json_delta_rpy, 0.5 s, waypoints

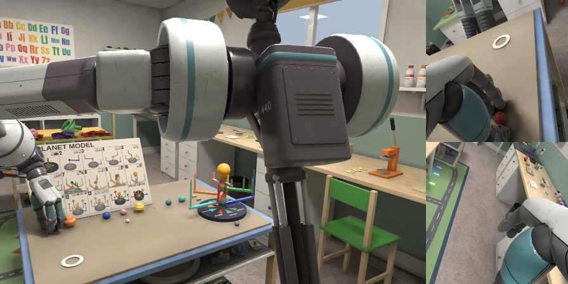R 884 -410 352, 1 0 -100, 100 0 1, 119, tips 21 -14 152, 30 130 154, 6 130 155. L 535 559 30, -1 -1 -100, 71 71 -1, 29, tips 22 -33 154, 34 -82 155, 9 -83 154. Camera -546 316 536, 94 -29 -20, -29 -96 3

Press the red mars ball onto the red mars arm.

{"right": {"position": {"x": 0.0, "y": -0.6, "z": -0.6}, "rotation": {"roll": 0.0, "pitch": 0.3, "yaw": -0.1}, "thumb": {"thumb_x": -0.1, "thumb_y": 0.1, "thumb_z": 0.0}, "index": {"index_x": 0.0, "index_y": -0.1, "index_z": 0.0}, "middle": {"middle_x": 0.0, "middle_y": -0.1, "middle_z": 0.0}}, "left": {"position": {"x": -0.5, "y": -0.6, "z": -2.7}, "rotation": {"roll": -0.2, "pitch": -0.4, "yaw": -0.1}, "grip": 0.16, "thumb": {"thumb_x": -1.0, "thumb_y": -6.5, "thumb_z": 0.1}, "index": {"index_x": 0.0, "index_y": 5.0, "index_z": 0.0}, "middle": {"middle_x": 0.0, "middle_y": 5.0, "middle_z": 0.0}}}
